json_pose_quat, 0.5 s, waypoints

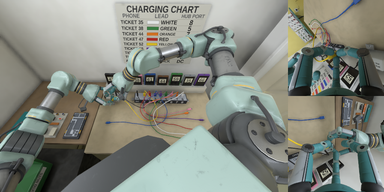R 476 -108 181, 34 51 -79, 80 29 53, 33, tips 0 -24 146, 21 12 147, -21 12 147. L 496 -99 105, -44 -64 -63, 34 52 -78, 10, tips 0 10 132, 13 -6 133, -13 -6 133. Base. Head -33 50. Camera 93 -44 597, 54 -35 -77, -54 -84 0
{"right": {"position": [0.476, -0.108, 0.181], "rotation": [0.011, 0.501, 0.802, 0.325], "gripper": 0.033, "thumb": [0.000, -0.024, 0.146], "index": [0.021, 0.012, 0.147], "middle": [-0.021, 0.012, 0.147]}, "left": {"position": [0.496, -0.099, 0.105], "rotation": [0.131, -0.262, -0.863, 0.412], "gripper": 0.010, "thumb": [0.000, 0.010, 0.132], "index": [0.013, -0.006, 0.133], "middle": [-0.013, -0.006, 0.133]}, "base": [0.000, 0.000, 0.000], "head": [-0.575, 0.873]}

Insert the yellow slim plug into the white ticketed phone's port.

{"right": {"position": [0.475, -0.108, 0.181], "gripper": 0.032}, "left": {"position": [0.499, -0.101, 0.106], "rotation": [0.129, -0.260, -0.861, 0.419], "gripper": 0.000, "thumb": [0.000, 0.010, 0.133], "index": [0.006, -0.005, 0.129], "middle": [-0.006, -0.006, 0.128]}, "head": [-0.574, 0.873]}
